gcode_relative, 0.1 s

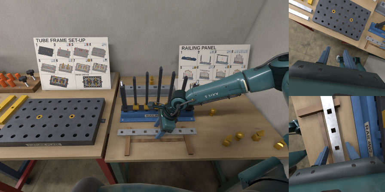R 421 -212 28, 11 32 -94, 94 -33 0, 54. L 386 268 332, 34 -6 -94, -17 -99 0, 43. Base. Head -21 42. Camera 107 -30 568, 69 -26 -67, -35 -94 0

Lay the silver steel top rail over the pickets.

T1 G91 G1 X0.4 Y0.1 Z0.0 A0.0 B0.0 C-0.5 S14.4
